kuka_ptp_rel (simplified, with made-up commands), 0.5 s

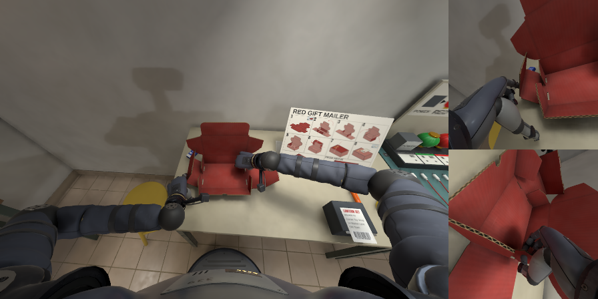R joints 58 40 -90 99 37 -37 -8, 541 -98 815, 45 -18 -87, 25 97 -7, 0, tips 15 36 105, 20 50 106, 6 45 59, -10 43 56, -22 42 51. L joints 38 47 -91 128 -16 -89 114, 413 154 839, 33 -11 -94, -90 -35 -27, 72, tips 15 12 123, 16 -107 123, 6 -43 74, -10 -40 66, -21 -39 60. Torso joints 734. Base. Head 0 50. Camera 122 2 1441, 64 0 -76, 0 -100 0

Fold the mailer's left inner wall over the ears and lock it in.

R: PTP_REL {A1 -0.01, A2 -0.02, A3 0.02, A4 0.04, A5 -0.06, A6 -0.07, A7 0.05}
L: PTP_REL {A1 -1.33, A2 -12.42, A3 0.35, A4 -4.89, A5 -4.45, A6 -17.00, A7 -3.33}
L: GRIP(70.3)
L: SET_index({index_x -0.5, index_y 3.0, index_z 0.3})
